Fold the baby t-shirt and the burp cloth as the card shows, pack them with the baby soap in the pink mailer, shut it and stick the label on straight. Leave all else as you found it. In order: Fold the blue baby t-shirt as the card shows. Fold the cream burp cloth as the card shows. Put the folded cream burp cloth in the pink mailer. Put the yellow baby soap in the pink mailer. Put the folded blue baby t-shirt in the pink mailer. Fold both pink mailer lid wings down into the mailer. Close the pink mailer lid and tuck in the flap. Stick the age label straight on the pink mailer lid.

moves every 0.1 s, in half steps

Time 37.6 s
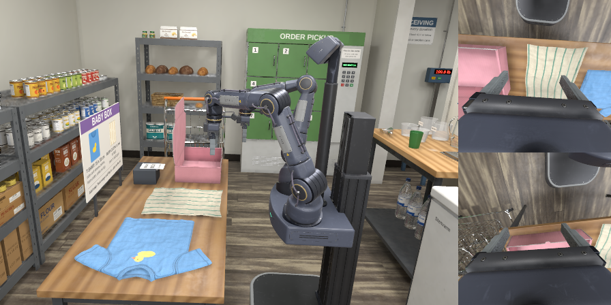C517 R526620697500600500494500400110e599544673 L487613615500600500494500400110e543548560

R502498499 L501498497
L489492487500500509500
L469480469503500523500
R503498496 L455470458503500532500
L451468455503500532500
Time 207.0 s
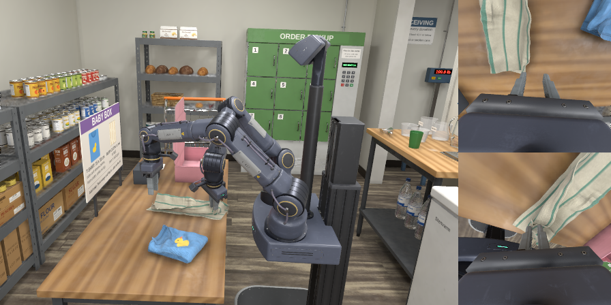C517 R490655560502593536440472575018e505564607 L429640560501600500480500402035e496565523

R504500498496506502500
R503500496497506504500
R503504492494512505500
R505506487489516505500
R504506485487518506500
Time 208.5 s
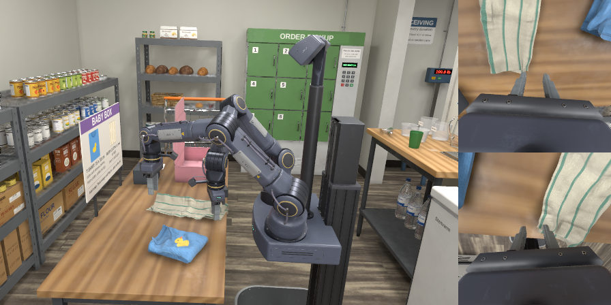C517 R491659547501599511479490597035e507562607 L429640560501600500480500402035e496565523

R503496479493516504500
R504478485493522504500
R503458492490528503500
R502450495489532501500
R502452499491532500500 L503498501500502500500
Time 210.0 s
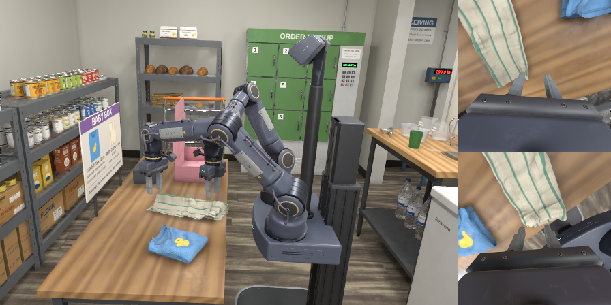C517 R487641559500600500562500579040e522550622 L432638557500600500444500417041e498563518

R494482537500534500500 L506494495500524500500
R494484537500534500503 L505494493500524500500
R495484536500534500500 L507492492500524500500
R494484534500534500504 L507492492500524500503
R494484534502534499500 L507494492500522500500
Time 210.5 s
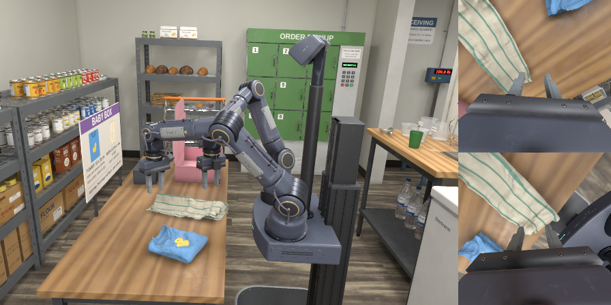C517 R485636569500600499584500554044e528547628 L433636555500600500427500432041e499563515

R493484535503534501500 L507494492500522500504
R493484535501534502500 L505494493500524500500
R496484533500532500500 L505494493500522500500
R497490521500520500500 L504496496500514500500
hold
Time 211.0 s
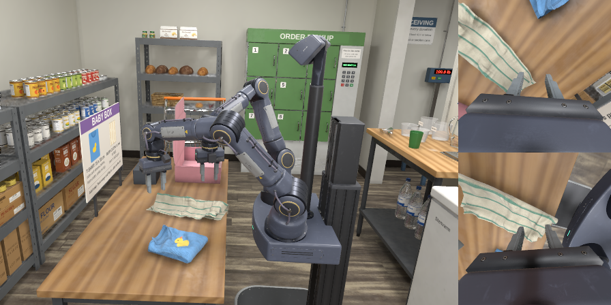C517 R483633577500600500596500529044e532546632 L434635553500600500415500447045e500562513

hold
R502498499500500500500
R498500501500502500500 L501498502500502500500
R481504507497508499500 L497502508505512502500
R461510515496516500500 L495508516510522502500
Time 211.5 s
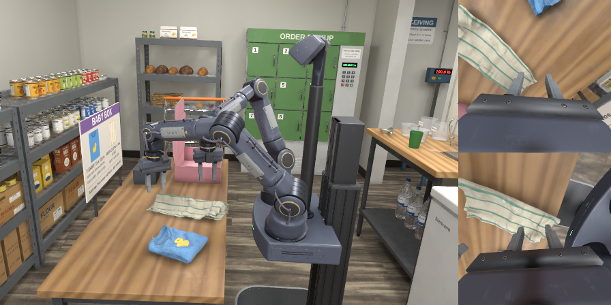C517 R480633579500600499597500524044e531546632 L433636554500600503412501453045e499562513

R451512518494518501500 L494510519512528501500
R451512518494520501500 L492508520513530503500
R448512517494520501500 L492508520513530503500
R450512516493520499500 L494508519513528503500
R451512518491520500500 L494508519513528503500
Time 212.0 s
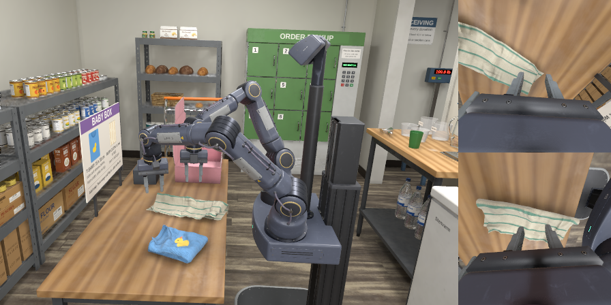C517 R466637583500600492600500505044e525549632 L431639559500599514402503479045e496566510

R451512518494518501500 L494508519513530503500
R451512518494518501500 L494508519512528501500
R452512515494520501500 L494508519512528501500
R451512518494520501500 L494508519513528503500
R449510519494520501500 L494508519513530503500
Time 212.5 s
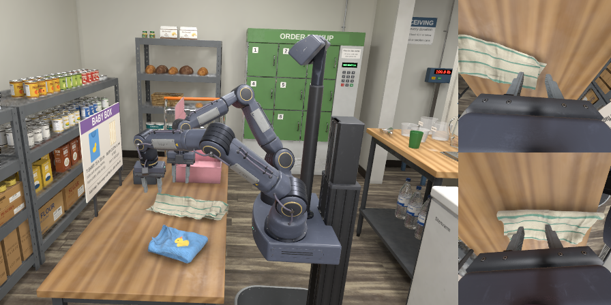C517 R452641588498599487599500487044e517553632 L428641564504597525400502507045e492571508

R449512519494520501500 L494508519513530503500
R450512516494518501500 L495510518512526501500
R453520510494510501500 L501518520509516500500
R455528504495504503500 L506528521
R457532503495500503500 L507532523504500500500
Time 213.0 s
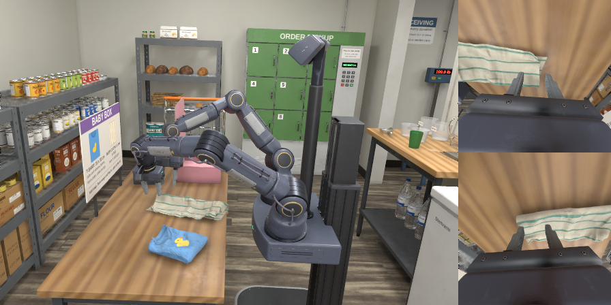C517 R438647591496598481597500477044e509560632 L428647570508595531403501523045e488577509

R459530503496500502500 L508530521504500500500
R476518501498500501500 L505518511
R493506499
R503498501 L503498501
hold
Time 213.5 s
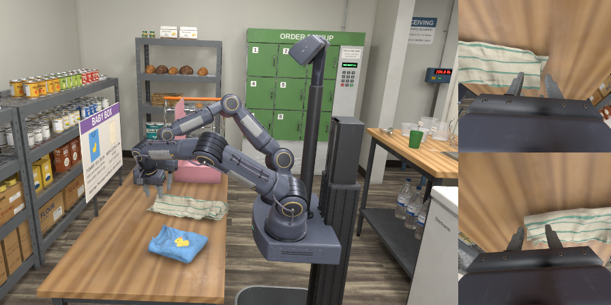C517 R433650591496598480597500477044e504564631 L428650572508594533403500523045e487578509

R504498498500500500515 L502498499
R512502492504500500500 L500498496
R519506484508500498529 L500496491
R523506480508500498500 L498496487
R523508480508500498531 L498496487
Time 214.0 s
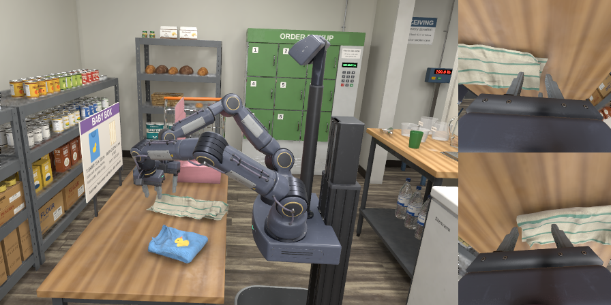C517 R437652588497599485597500477077e504563629 L428650570508594533403500523045e487578508

R523506480508500498500 L499496489
R523506480510500497516 L500494491
R523506480510500497500 L499494489
R522510480508500498500 L499496489
R514516488508500498500
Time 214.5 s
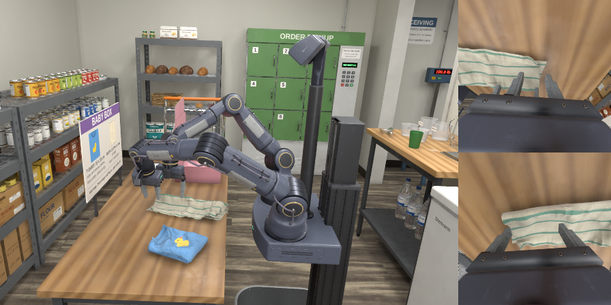C517 R443654582499600493597500477100e505562622 L427649567508594533403500523045e487578507

R507522496510500497500
R503524501510500497500 L502498499
R501524502508500498500
R503518510504500500500
R506510517
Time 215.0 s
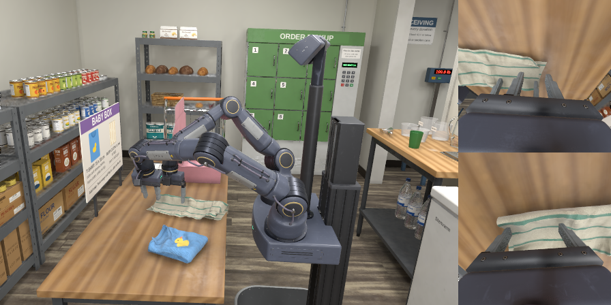C517 R443660583500600500597500477100e503565618 L427649567508594533403500523045e487578506

R508506521
R506506521
R506506521
R506506521
R507506519
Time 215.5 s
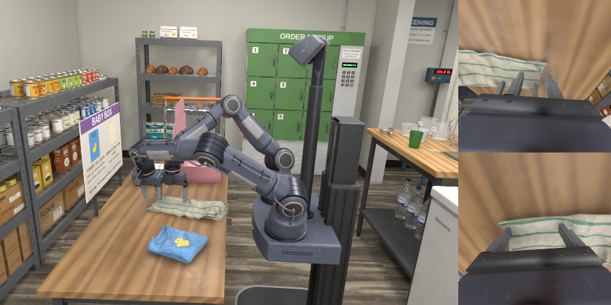C517 R444662589500600500597500477100e504564622 L427649567508594533403500523045e487578506

R506504517
R505504515
R505504515
R505504515
R504502513
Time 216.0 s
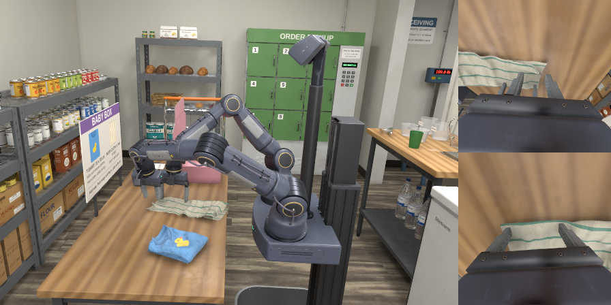C517 R445664593500600500597500477100e504563624 L427649567508594533403500523045e487578506

R504502509
hold
hold
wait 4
R500498500
hold
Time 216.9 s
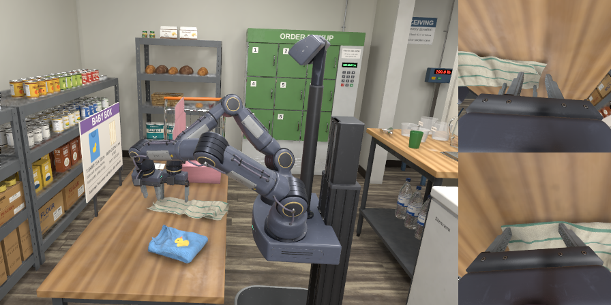C517 R445664594500600500597500477100e504563625 L427649567508594533403500523045e487578506

R502500499
hold
R502496499
R504484498
R505470497
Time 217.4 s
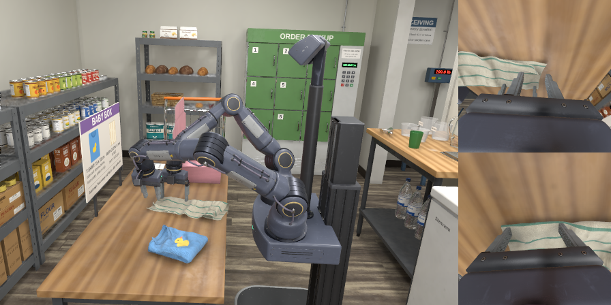C517 R446662593500600500597500477100e505563625 L427649567508594533403500523045e487578506

R507464496
R513462494
R539468476
R568474457
R583474448
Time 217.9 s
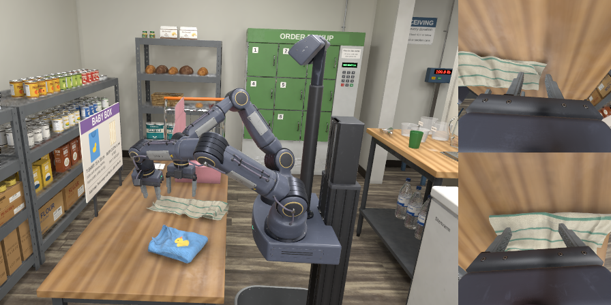C517 R456654587500600500597500477100e512556624 L427649567508594533403500523045e487578506

R582478448e544468480
R580492454
R575504458
R574510461
R570512465
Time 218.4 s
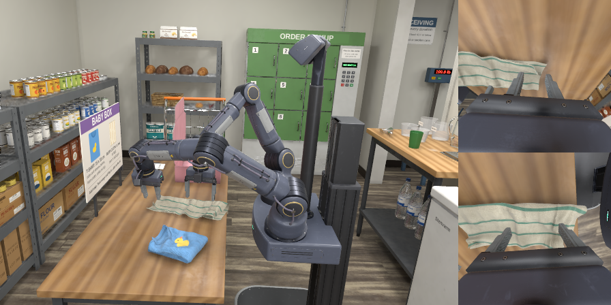C517 R477654575500600500597500477100e522550620 L427649567508594533403500523045e487578507

R547516479
R519520493
R508526498
R507524501
R506518508
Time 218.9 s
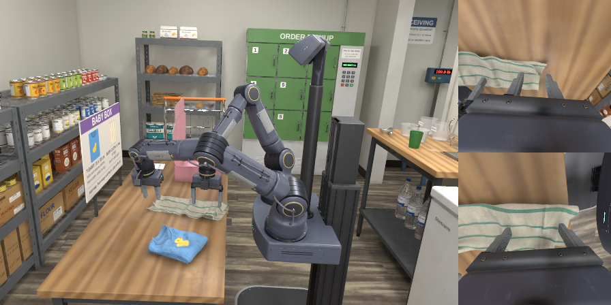C517 R482660573500600500597500477100e522550617 L427649567508594533403500523045e487578507

R505510515
R505506520
R506506521
R507508519
R506508517
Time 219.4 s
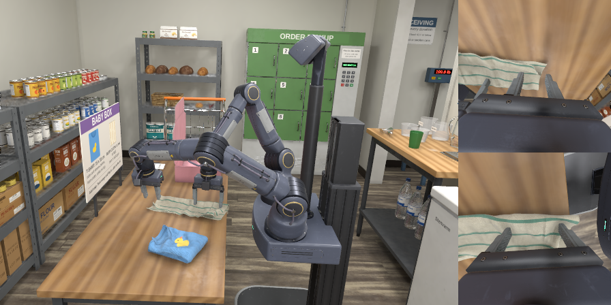C517 R483662578500600500597500477100e522550620 L427649567508594533403500523045e487578507

R506506517
R505504515
R505504515
R505504515
R505504515
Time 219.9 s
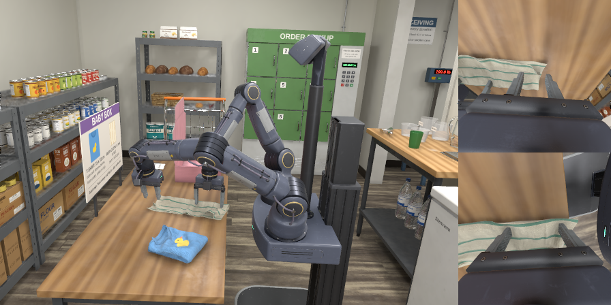C517 R484664582500600500597500477100e523549622 L427649567508594533403500523045e487578507

R504502513
hold
R502500504
hold
hold
R500484500
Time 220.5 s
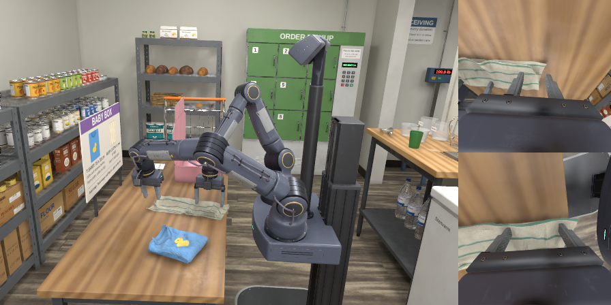C517 R484664584500600500597500477100e523549623 L427649567508594533403500523045e487578507

R498470501
R496464502
R492466502500500500484
R469470504496500502500
R445474511492500502467
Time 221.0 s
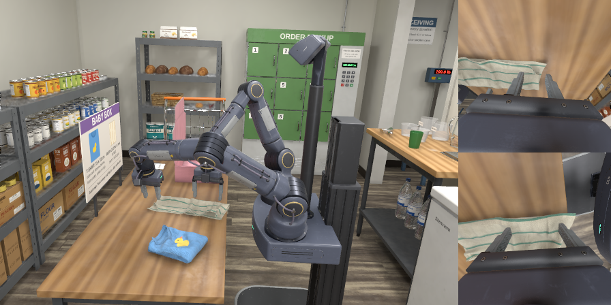C517 R482656584500600500597500477100e526548626 L427649567508594533403500523045e487578507

R436476514492500502500
R433476513492500502460
R435478512492500502463
R433478513490500503475 L503498501
R429490515492500502500 L506504508502500499500
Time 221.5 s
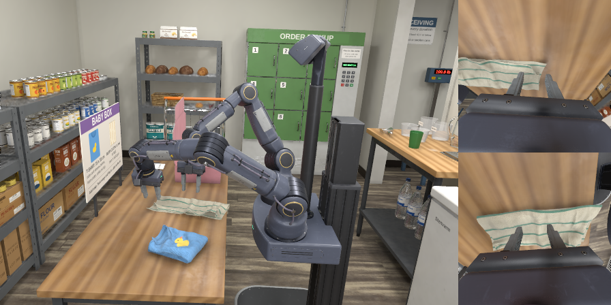C517 R462650588498600491597499477048e520551630 L427649567508594533403500523045e487578507

R426504517493500504497 L510508515
R423512516495500503500 L511510517
R423510516495500503497 L512510519502500499500
R425510515495500503500 L509510518
R431510514495500503500 L508510516
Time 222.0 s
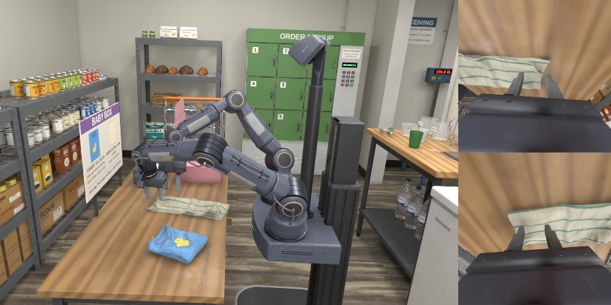C517 R441652592497599485597499477042e507561631 L429652572509593534403501523045e487579508

R455506509 L507506510
L506500504501500502500
hold
hold
hold
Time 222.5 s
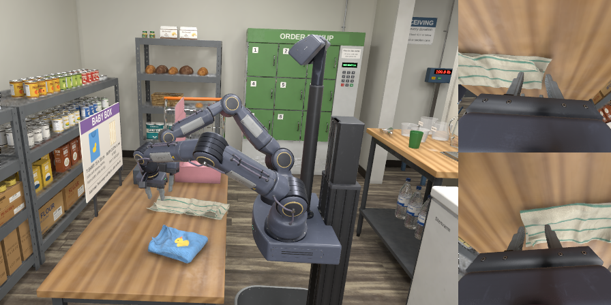C517 R435653593496599484597500477042e504564631 L430653573508593535403500523045e487579508

hold
R504510500498500501500 L504510503
R506522499 L508522507500500500497
R507528501498500501500 L511528508e492516497
R505526502498502501500 L510526506
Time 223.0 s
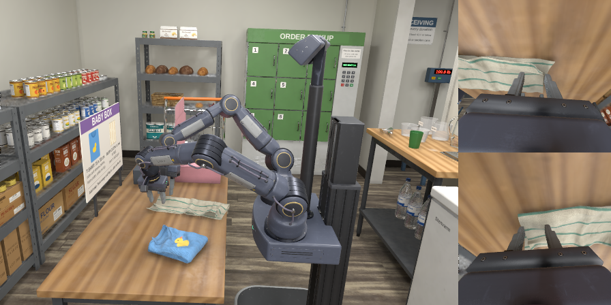C517 R436658593496598482597500477042e503565631 L431658575508593535403500523042e486580508

R504520500 L508520503
R503514501498500501500 L504514500
R503512501 L502512499
R502512499 L500510500
R502512499 L502510499
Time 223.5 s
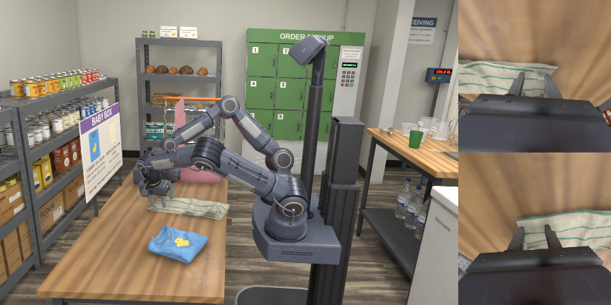C517 R436662593495598481597500477042e502566632 L432662575508593535403500523042e485582507

R502510499 L502510499
R502510499 L503510501
R503510501 L503508501
R503506501 L502504499
hold
hold
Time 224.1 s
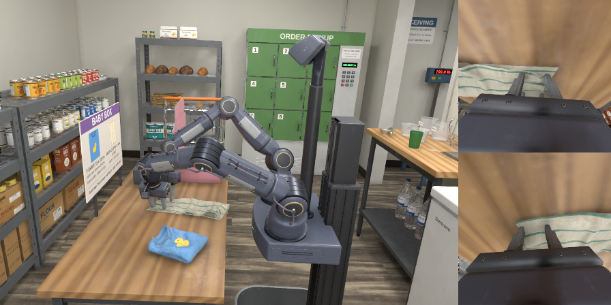C517 R436664593495598481597500477042e501567632 L432664575508593535403500523042e484583507

R503502501499500498490 L503502501500500500490
hold
hold
R502502499502500499500
R502502499502500499490 L500502500500500500490
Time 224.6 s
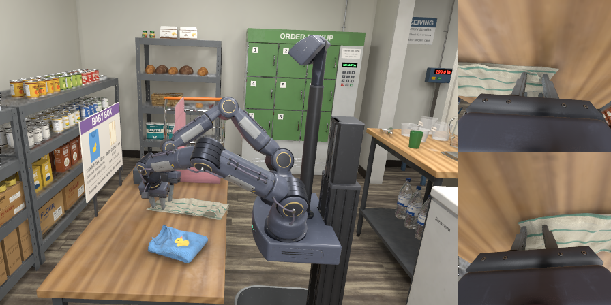C517 R436664593495598482597500477025e501567631 L432664575509593535403500523025e484583507

hold
hold
hold
R504502500500500500490 L503502501500500500490
hold
hold
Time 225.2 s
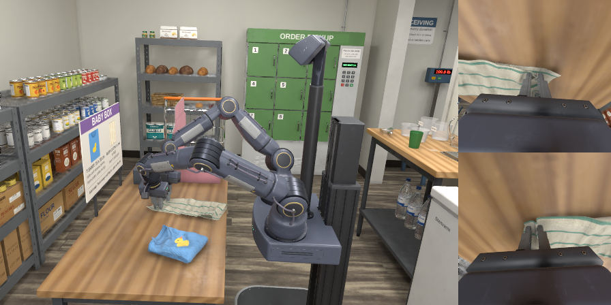C517 R436664593495598482597501477013e501567631 L432664575509593535403501523013e484583507

R503502501499500498500
R503502501499500498494 L502502499498500501494
R503502501500500500494 L502502499498500501494
hold
hold
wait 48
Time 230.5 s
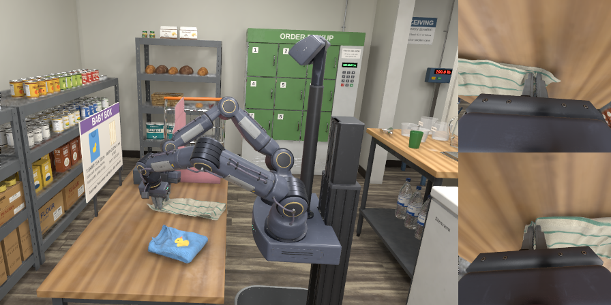C517 R436664593495598481597501477004e501567632 L432664575509593535403501523005e484583508

L498498501500500500504
L496496502499500498510
L495494503498500496500
R503502501499500498495 L495492503500500496518
L494492501
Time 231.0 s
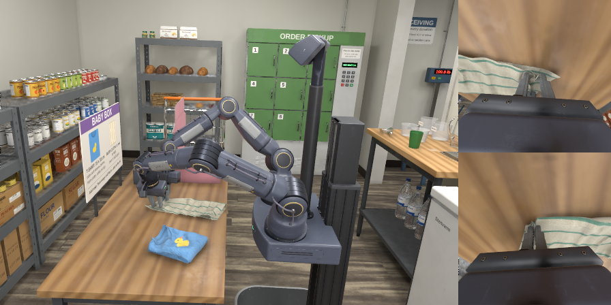C517 R436664593496598481597500477004e501567632 L430663575511593535403503523022e483584509

L494494501500500500508
L496496502
L495496503498500501507
L495496503
L495496503500500500508
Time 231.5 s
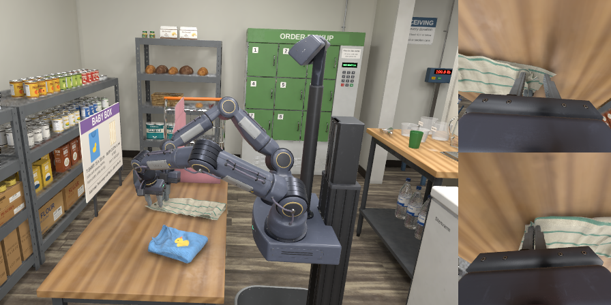C517 R436664593496598481597500477002e501568632 L428662576511593534403503523044e483585511

L494496501
L496494502
L498496501
hold
hold
hold
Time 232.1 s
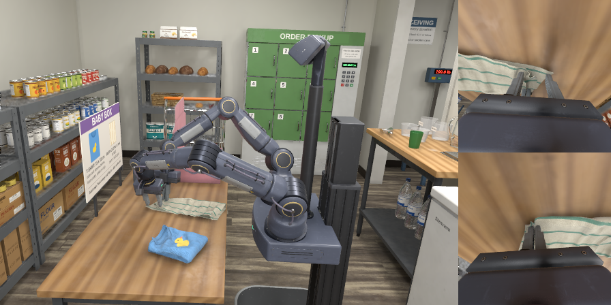C517 R436664593496598481597500477002e501567632 L427661576511593534403503523045e482586511

L503502501
L503506501
L502510499
L502510499
L502508499
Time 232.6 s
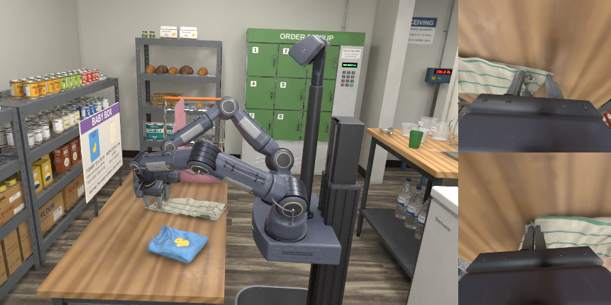C517 R436664593496598481597500477002e501567632 L427664576511593534403503523045e482587511

L503508501
hold
hold
L504504500500500500495
L506504499500500500490
L506504499500500500490
